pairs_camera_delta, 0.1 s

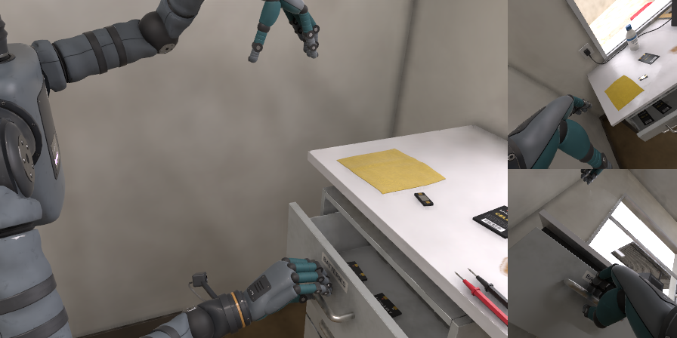R 109 208 788, 84 26 48, 43 -86 -28, 19, tips 15 28 124, 22 64 125, 4 61 123, -12 63 122, -28 66 109. L 55 -211 809, -1 88 47, -94 15 -30, 96, tips 15 12 123, 21 -106 124, 4 -106 125, -13 -107 122, -28 -104 102. Camera 644, 0 -88 -47

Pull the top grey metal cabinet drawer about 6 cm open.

R: position x=+0 y=+0 z=+0 grip=+18 thumb thumb_x=+0 thumb_y=-9 thumb_z=+0 index index_x=-1 index_y=+9 index_z=+1 middle middle_x=+0 middle_y=+11 middle_z=+2 ring ring_x=+0 ring_y=+9 ring_z=+0 little little_x=+0 little_y=+10 little_z=+0 | L: position x=+0 y=+0 z=+0 rotation rx=+0.0 ry=+0.0 rz=-0.1
